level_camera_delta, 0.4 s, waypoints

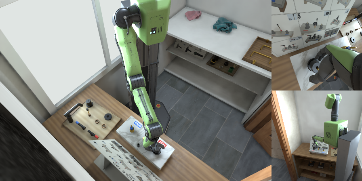R 86 1036 381, 56 83 -3, -82 56 13, 66, tips 15 6 124, 24 87 125, 6 87 125, -10 40 66. Camera 1160, -3 79 62, 100 3 0

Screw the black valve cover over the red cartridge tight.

R500500498494401497501t500501500i500501500m500500500r500500500
